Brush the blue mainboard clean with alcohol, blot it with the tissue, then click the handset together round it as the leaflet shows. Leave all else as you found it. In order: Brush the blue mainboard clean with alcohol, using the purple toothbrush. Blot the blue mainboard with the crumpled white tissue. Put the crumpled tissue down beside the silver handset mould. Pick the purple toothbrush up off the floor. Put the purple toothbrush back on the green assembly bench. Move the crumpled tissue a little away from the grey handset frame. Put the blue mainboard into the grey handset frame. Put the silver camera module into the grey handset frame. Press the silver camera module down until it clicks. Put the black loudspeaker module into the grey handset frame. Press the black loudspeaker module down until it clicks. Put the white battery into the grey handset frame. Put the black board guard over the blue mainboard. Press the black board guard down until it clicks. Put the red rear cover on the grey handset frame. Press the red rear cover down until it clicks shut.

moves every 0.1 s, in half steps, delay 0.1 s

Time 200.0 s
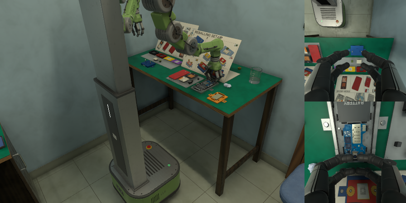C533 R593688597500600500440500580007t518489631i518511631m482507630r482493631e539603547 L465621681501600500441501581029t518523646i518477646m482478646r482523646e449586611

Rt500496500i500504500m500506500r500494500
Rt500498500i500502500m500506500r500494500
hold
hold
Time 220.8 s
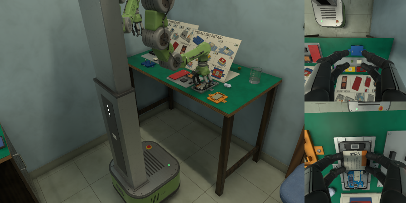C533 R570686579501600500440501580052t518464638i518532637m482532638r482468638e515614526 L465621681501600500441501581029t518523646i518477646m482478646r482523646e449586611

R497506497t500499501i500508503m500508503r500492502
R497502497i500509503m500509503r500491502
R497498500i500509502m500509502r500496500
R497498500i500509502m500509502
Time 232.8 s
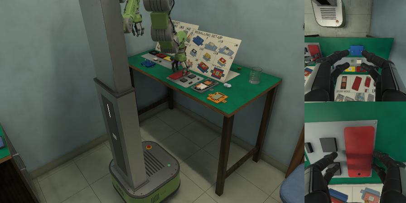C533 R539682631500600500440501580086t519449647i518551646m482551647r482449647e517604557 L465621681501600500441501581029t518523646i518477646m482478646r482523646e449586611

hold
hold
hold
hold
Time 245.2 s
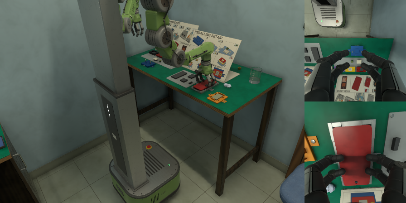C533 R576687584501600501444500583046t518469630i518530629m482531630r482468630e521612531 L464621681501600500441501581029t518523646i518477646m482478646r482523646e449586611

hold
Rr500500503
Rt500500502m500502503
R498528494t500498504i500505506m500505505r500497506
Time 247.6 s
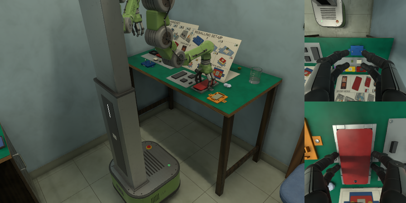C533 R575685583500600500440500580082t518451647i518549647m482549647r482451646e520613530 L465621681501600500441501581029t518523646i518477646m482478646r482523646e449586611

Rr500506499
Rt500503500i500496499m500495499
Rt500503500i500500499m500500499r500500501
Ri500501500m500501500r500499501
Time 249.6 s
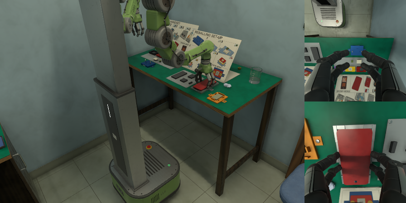C533 R575685583500600500440500580072t518456647i518544646m482544647r482457645e520613530 L465621681501600500441501581029t518523646i518477646m482478646r482523646e449586611

R499502499
hold
hold
Rt500503500i500494500m500493500r500507500
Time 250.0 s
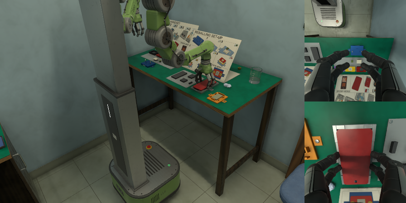C533 R575685583500600500440500580072t518456647i518544646m482544647r482457645e520613530 L465621681501600500441501581029t518523646i518477646m482478646r482523646e449586611

Rt500499500i500499500m500499500r500500501
Ri500501500m500501500r500499501
Rt500499500i500502500m500502500r500499501
Rt500498500i500502500m500502500r500499500
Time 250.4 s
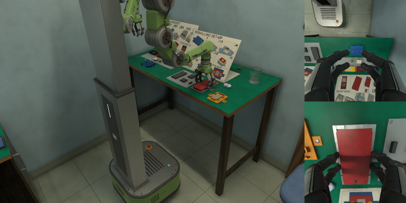C533 R575685583500600500440500580074t518455647i518545646m482545647r482455646e520613530 L465621681501600500441501581029t518523646i518477646m482478646r482523646e449586611

Rt500497500i500503500m500503500r500498500
Rt500492500i500508500m500508500r500492500
Rt500489500i500512500m500512500r500488500
hold
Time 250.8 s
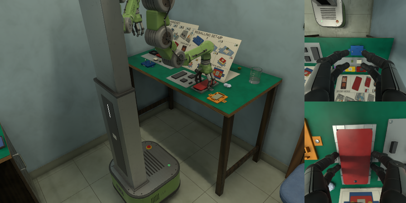C533 R575685583500600500440500580081t518451647i518548647m482548647r482452646e520613530 L465621681501600500441501581029t518523646i518477646m482478646r482523646e449586611

Rr500494500
Rm500502500
hold
hold
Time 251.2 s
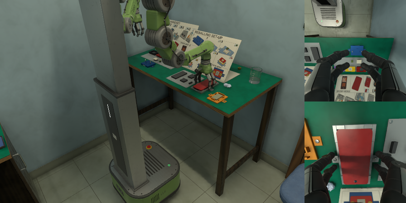C533 R575686583500600500440500580100t518442647i518558647m482558647r482442647e520613530 L465621681501600500441501581029t518523646i518477646m482478646r482523646e449586611

hold
R499498499
R499494499
R500480497
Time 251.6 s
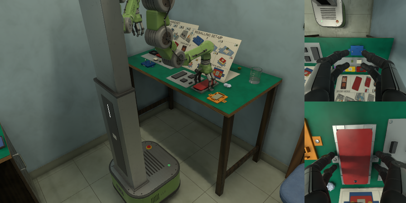C533 R575685583500600500440500580100t518442647i518558647m482558647r482442647e520613530 L465621681501600500441501581029t518523646i518477646m482478646r482523646e449586611

R500460494
R502438482
R505422463
R509416447
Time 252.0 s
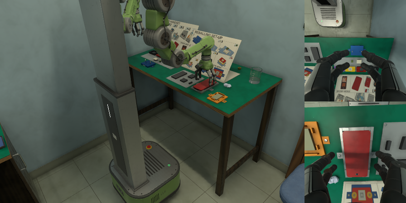C533 R575676581501600501440500580100t518442647i518558647m482558647r482442647e519612528 L465621681501600500441501581029t518523646i518477646m482478646r482523646e449586611

R511420434499500501500
R509432438
R507452454
R504472472
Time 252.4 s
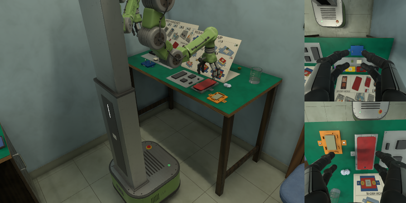C533 R577662570501600501440500580100t518442647i518558647m482558647r482442647e516609524 L465621681501600500441501581029t518523646i518477646m482478646r482523646e449586611

R502488487
hold
hold
hold
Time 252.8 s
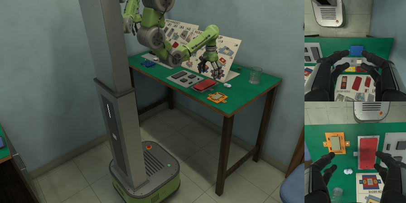C533 R578658567500600500440500580100t518442647i518558647m482558647r482442647e516608523 L465621681501600500441501581029t518523646i518477646m482478646r482523646e449586611

hold
hold
hold
hold
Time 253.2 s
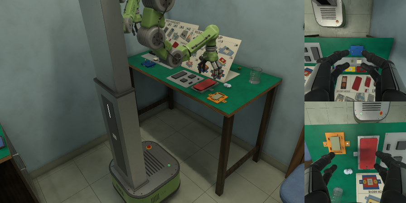C533 R578658567500600500440500580100t518442647i518558647m482558647r482442647e516608523 L465621681501600500441501581029t518523646i518477646m482478646r482523646e449586611

hold
hold
hold
hold
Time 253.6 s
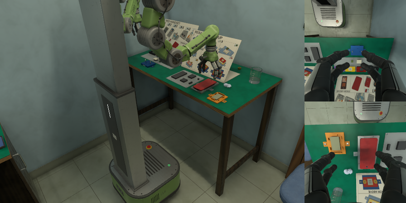C533 R578658567500600500440500580100t518442647i518558647m482558647r482442647e516608523 L465621681501600500441501581029t518523646i518477646m482478646r482523646e449586611

hold
hold
hold
hold
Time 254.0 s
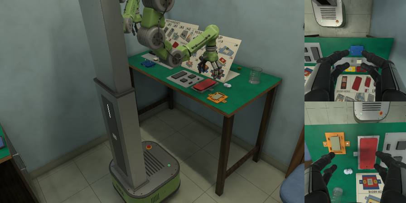C533 R578658567500600500440500580100t518442647i518558647m482558647r482442647e516608523 L465621681501600500441501581029t518523646i518477646m482478646r482523646e449586611

done
